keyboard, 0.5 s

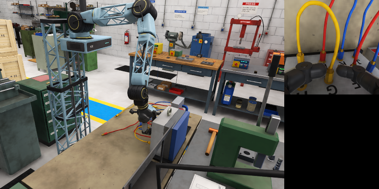R 92 635 950, 34 92 19, 40 -33 86, 16, tips 0 -21 158, 30 118 163, 0 18 160, -30 116 164. Base. Camera 746, 2 40 92, 100 -5 0

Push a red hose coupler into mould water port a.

> a9 r18 w5 z5 thumb 0 0 -1 index 0 3 -2 ring 0 3 -3
